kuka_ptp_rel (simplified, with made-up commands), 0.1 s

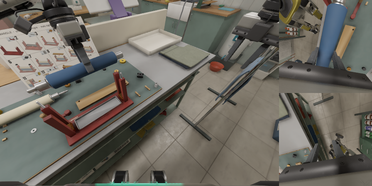R joints 135 61 -124 100 -69 94 -91, 419 -330 1119, 0 0 -100, -82 -57 0, 43. L joints 100 47 -84 96 -61 102 5, 405 176 1105, -26 -22 -94, 72 60 -34, 43. Torso joints 442. Base. Head 0 50. Camera 118 0 1310, 64 0 -77, 0 -100 0

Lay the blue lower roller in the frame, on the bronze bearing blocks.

R: PTP_REL {A1 0.00, A2 0.09, A3 -0.03, A4 0.17, A5 -0.07, A6 -0.07, A7 0.08}
L: PTP_REL {A1 0.15, A2 0.96, A3 -0.24, A4 1.94, A5 0.34, A6 -0.64, A7 0.80}
L: GRIP(32.7)
